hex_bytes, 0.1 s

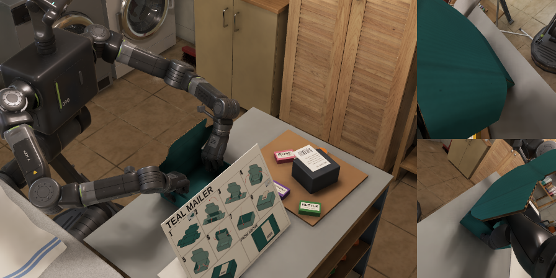R -127 1380 1287, 9 99 5, 54 -9 84, 4, tips 15 35 124, 23 55 125, 8 53 125, -10 43 56, -22 42 51. L 4 1390 1441, 17 98 7, 59 -16 79, 7, tips 16 -32 123, 22 -54 123, 6 -55 122, -10 -45 59, -22 -42 52. Base. Camera 2279, -1 66 75, 100 1 0

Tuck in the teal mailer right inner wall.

800800800800800800FFF8008008008008008008008008008008008008008008007FC8087F48B58137F2FFF800800800800800800800800800800800800800800800800800800
